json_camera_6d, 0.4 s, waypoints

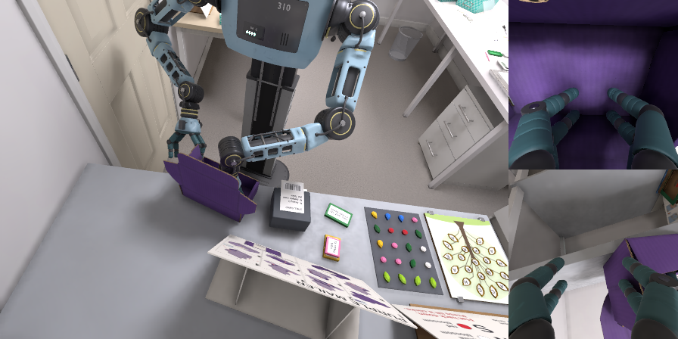R -243 -48 938, -12 98 13, 96 15 -24, 79, tips 19 -47 131, 19 48 131, -19 46 132, -19 -48 131. L -101 104 880, -17 69 71, 91 39 -16, 38, tips 19 27 130, 19 -28 131, -19 -28 131, -19 28 131. Base. Camera 1582, 10 -58 -81
{"right": {"position": [-0.243, -0.048, 0.938], "rotation": [0.260, -0.097, 0.961, 0.959, 0.147, -0.244], "gripper": 0.079, "thumb": [0.019, -0.047, 0.131], "index": [0.019, 0.048, 0.131], "middle": [-0.019, 0.046, 0.132], "ring": [-0.019, -0.048, 0.131]}, "left": {"position": [-0.101, 0.104, 0.880], "rotation": [0.384, -0.614, 0.690, 0.908, 0.388, -0.160], "gripper": 0.038, "thumb": [0.019, 0.027, 0.130], "index": [0.019, -0.028, 0.131], "middle": [-0.019, -0.028, 0.131], "ring": [-0.019, 0.028, 0.131]}, "base": [0.000, 0.000, 0.000]}

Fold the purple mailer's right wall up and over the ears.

{"right": {"position": [-0.240, -0.064, 0.914], "rotation": [0.348, -0.414, 0.841, 0.936, 0.203, -0.288], "gripper": 0.080, "thumb": [0.018, -0.047, 0.131], "index": [0.019, 0.048, 0.131], "middle": [-0.019, 0.051, 0.131], "ring": [-0.019, -0.048, 0.131]}, "left": {"position": [-0.101, 0.109, 0.886], "rotation": [0.379, -0.611, 0.695, 0.909, 0.384, -0.159], "gripper": 0.043, "thumb": [0.019, 0.027, 0.131], "index": [0.019, -0.034, 0.133], "middle": [-0.019, -0.028, 0.131], "ring": [-0.019, 0.028, 0.131]}, "base": [0.000, 0.000, 0.000]}
